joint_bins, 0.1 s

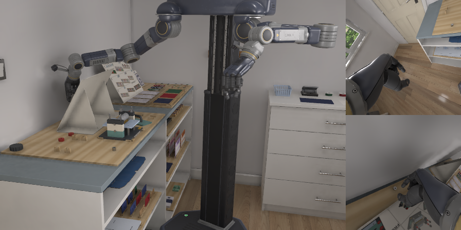R joints 88 62 -83 62 27 -82 102, 330 -693 127, 12 0 -99, -50 -86 -6, 10, tips 15 29 124, 15 65 125, 6 43 74, -10 40 66, -22 39 59. L joints 96 88 -91 124 82 -54 9, 387 298 295, 0 1 -100, -94 34 0, 12, tips 15 -28 124, 15 -66 125, 6 -44 74, -10 -40 66, -22 -39 59. Torso joints 741. Base. Camera 1521 850 569, -78 -56 -27, -58 81 1

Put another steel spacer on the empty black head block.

128 126 129 119 128 135 125 32 128 128 128 128 128 128 128 128 128 128 128 128 128 128 128 128 128 128 128 128 128 128 33 128 128 128 128 128 128 128 128 128 128 128 128 128 128 128 128 128 128 128
